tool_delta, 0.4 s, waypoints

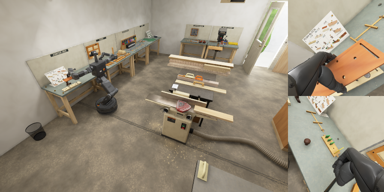R -1065 1222 3058, 0 100 0, -100 0 -3, 0, tips 21 44 80, 17 48 125, 6 44 75, -10 40 67, -22 38 60. L -1463 1244 2317, 0 100 0, 85 0 -52, 96, tips 16 10 124, 21 -101 125, 4 -101 125, -13 -101 122, -28 -95 107. Base. Camera 2289, -1 59 80, 100 1 0

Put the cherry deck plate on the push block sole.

R500500500t500500500i500501500m500500500r500500500l500500500 L501498509500500500486t499470503i499518502m500509501r501505501l500500500 B500500500
